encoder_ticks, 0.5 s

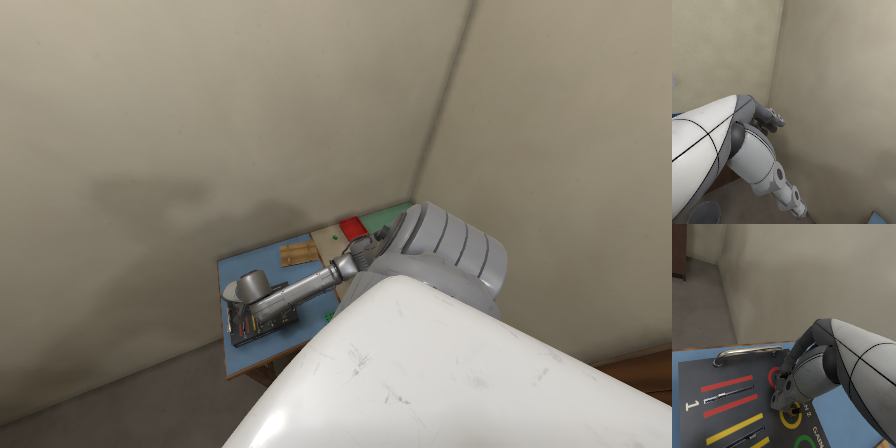R joints 17 34 -57 100 2 -57 59, 543 -155 47, -1 0 -100, 98 19 -1, 0, tips 18 39 123, 19 62 124, 7 47 74, -11 45 66. L joints -21 79 95 122 -75 98 -105, 281 418 756, 50 -55 -67, -80 -60 -11, 104, tips 9 10 133, 25 -112 135, 7 -113 135, -11 -113 131. Torso joints 906. Base. Head -58 47. Camera 95 -65 822, 36 -57 -74, -84 -54 0
2242,2440,1395,3185,2066,1400,2716,0,18,39,123,19,62,124,7,47,74,-11,45,66,1812,2946,3126,3432,1198,3163,850,104,9,10,133,25,-112,135,7,-113,135,-11,-113,131,906,0,0,2048,1394,2588

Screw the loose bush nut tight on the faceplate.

2222,2401,1421,3175,2019,1341,2771,1,20,55,116,21,48,116,6,48,71,-11,45,64,1812,2946,3126,3431,1198,3163,849,104,9,10,133,25,-112,135,7,-113,135,-11,-113,131,906,0,0,2048,1394,2588
